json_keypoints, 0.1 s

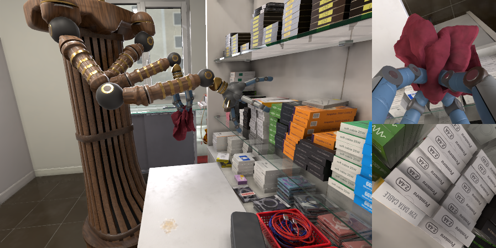R 842 253 1112, 64 58 -50, -67 74 0, 195, tips 0 -139 156, 138 0 162, 0 138 162, -138 0 161. L 447 201 1081, 20 5 -98, -92 34 -17, 16, tips 0 18 179, 22 -1 180, 1 -17 180, -19 3 179. Camera 1159 -672 1273, -61 75 -24, 78 62 -4
{"right": {"points": [765.9, 183.6, 1172.9, 915.1, 173.9, 1112.6, 769.7, 332.9, 1112.0], "thumb": [0.0, -138.6, 156.0], "index": [138.0, 0.0, 161.7], "middle": [0.0, 138.1, 161.6], "ring": [-138.4, 0.0, 161.5]}, "left": {"points": [423.0, 195.1, 1198.8, 431.0, 207.2, 1078.3, 463.9, 194.9, 1084.5], "thumb": [0.0, 17.9, 179.1], "index": [21.8, -1.0, 179.6], "middle": [0.5, -17.5, 180.3], "ring": [-18.5, 2.5, 179.1]}}

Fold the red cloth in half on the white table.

{"right": {"points": [756.2, 167.2, 1173.7, 905.2, 157.7, 1112.9, 759.9, 316.8, 1113.5], "thumb": [0.0, -150.8, 147.0], "index": [138.5, 0.0, 161.2], "middle": [0.4, 137.9, 161.1], "ring": [-138.6, 0.0, 161.1]}, "left": {"points": [423.5, 194.4, 1198.8, 438.2, 204.0, 1079.6, 457.5, 196.8, 1083.3], "thumb": [0.0, 13.1, 177.0], "index": [14.0, 0.0, 175.6], "middle": [-0.4, -7.6, 175.3], "ring": [-11.6, -0.4, 176.0]}}
